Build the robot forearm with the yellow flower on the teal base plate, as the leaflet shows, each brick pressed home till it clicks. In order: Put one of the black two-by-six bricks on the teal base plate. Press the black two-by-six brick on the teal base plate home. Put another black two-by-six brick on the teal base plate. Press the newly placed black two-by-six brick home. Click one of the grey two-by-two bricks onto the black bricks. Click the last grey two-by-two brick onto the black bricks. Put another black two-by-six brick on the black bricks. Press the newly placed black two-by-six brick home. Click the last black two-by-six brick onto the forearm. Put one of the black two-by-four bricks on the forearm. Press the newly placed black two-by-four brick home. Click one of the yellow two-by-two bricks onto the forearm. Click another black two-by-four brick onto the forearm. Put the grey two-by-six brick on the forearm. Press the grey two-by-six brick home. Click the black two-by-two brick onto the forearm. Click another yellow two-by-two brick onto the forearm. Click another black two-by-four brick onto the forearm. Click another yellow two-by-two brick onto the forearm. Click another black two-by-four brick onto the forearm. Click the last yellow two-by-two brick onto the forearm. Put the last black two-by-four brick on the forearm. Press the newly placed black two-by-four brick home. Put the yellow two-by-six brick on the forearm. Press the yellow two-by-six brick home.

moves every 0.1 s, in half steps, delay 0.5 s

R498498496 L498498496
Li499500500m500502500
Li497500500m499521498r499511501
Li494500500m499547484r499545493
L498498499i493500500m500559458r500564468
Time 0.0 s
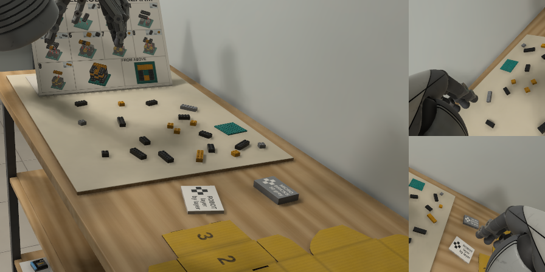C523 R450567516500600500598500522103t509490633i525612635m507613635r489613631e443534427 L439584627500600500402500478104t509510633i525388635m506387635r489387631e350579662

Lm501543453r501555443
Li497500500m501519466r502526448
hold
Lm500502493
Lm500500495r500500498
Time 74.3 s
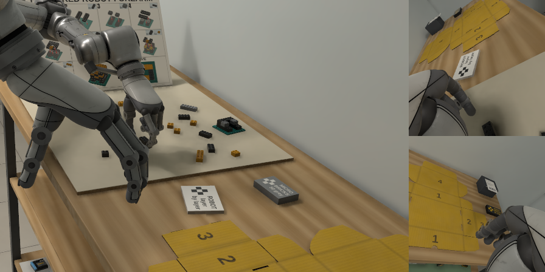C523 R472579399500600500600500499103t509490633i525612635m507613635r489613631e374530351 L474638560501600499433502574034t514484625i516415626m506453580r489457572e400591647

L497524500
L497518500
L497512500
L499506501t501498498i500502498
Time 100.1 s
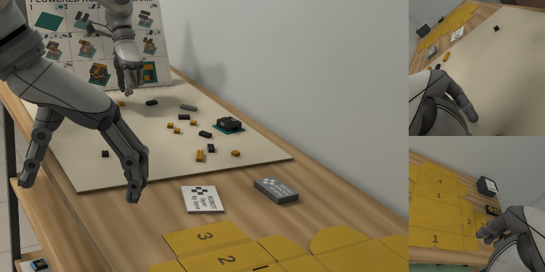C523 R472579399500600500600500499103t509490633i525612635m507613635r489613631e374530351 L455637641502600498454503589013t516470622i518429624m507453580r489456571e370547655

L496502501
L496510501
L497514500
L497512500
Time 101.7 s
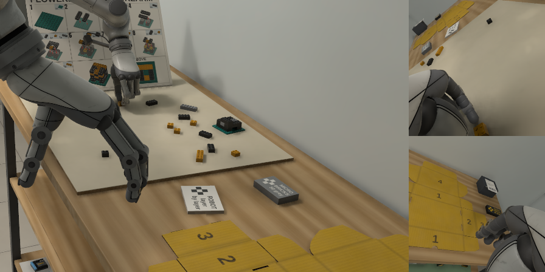C523 R472579399500600500600500499103t509490633i525612635m507613635r489613631e374530351 L453645642501600498454502589009t517468622i518431624m507453580r489456571e368555656

Lt500496498i501505497m500500499r500500498
Lt500495498m500500497r500500497
L497492500t501494498i501505498m500500496r500500497
L497478500t501493498i501506498r500500497
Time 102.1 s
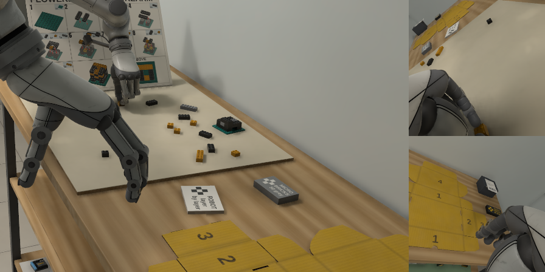C523 R472579399500600500600500499103t509490633i525612635m507613635r489613631e374530351 L453645642501600498454502589002t517463622i519437624m507453580r489456571e368555656

L503460497t501492498m500500497r500500497e508460494
L511440491i501508497m500500497r500500497e513454493
L528442485499498501500t501491497i502509496m500500497r500500497e511484497
L548462479500494503500t501492497m500500497r500499497e517534505
L563478475499494501500t501491497m500500497r500499497e523564508
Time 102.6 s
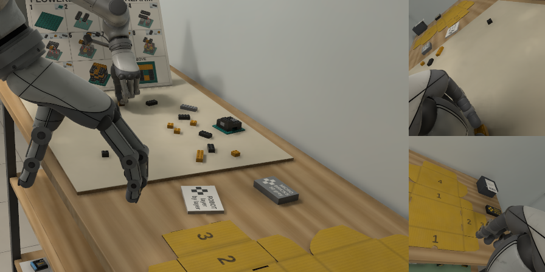C523 R472579399500600500600500499103t509490633i525612635m507613635r489613631e374530351 L453644642501600498454502589002t517463622i519438624m507453577r489456569e368554656

L577488469499494501500e538590506
Re504500501 L594494463499492501500t501491497m500500497r500499498e564606500
L608496454499492501500
L614496451499490501500
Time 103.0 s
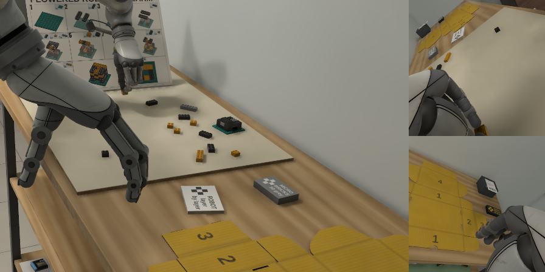C523 R472579399500600500600500499103t509490633i525612635m507613635r489613631e374530351 L457634640501600498454502589001t517463623i519438625m507453574r489456565e370547655

L612496453500488500500t501492497m500499498r500499499
L612498453500488500500
L611498454499490499500
L608498457499492499500
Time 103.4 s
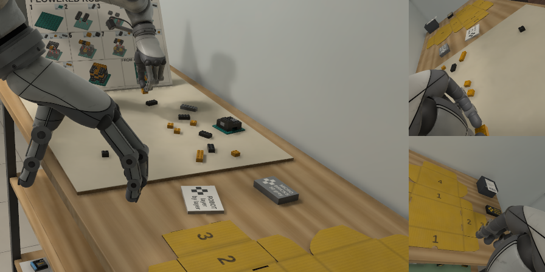C523 R472579399500600500600500499103t509490633i525612635m507613635r489613631e375530351 L473631634499600497449502586001t517463623i520438625m507453570r489455562e379565656

L600500460500492500500
L590502464500492500500
L574506469
L559510476500496497500
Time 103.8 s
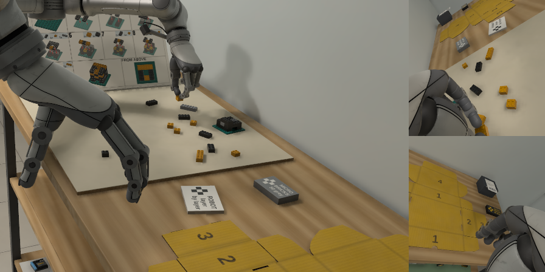C523 R472579399500600500600500499103t509490633i525612635m507613635r489613631e374530351 L498631624496600496443501582002t517463622i520438625m507452568r489454561e401580650

L544514484
L528514491
L515510495
hold
